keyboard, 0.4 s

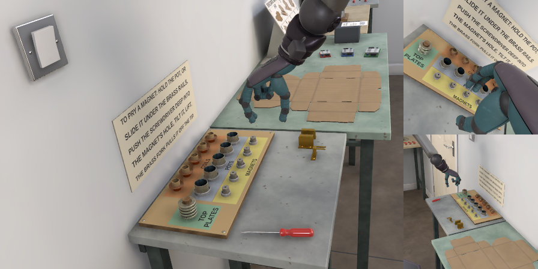R 88 373 800, 0 100 0, -93 0 36, 50, tips 15 14 125, 24 79 126, 6 79 125, -10 40 66, -21 39 59. Base. Camera 554, -7 44 89, 99 15 0

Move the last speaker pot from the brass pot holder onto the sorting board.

esc
